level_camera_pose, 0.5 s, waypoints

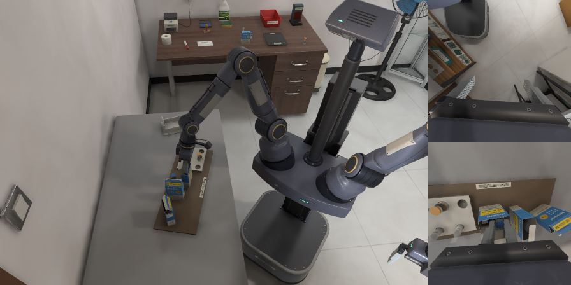R -123 989 766, -11 97 -20, -11 -22 -97, 20. L 565 842 279, 0 100 0, 81 0 -59, 110. Base. Camera 1930, 0 73 68, 100 0 0
R469747441489597480489478403020 L641710320500600500581500441110 B500500500

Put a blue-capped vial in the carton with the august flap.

R469753441491597479489478403035
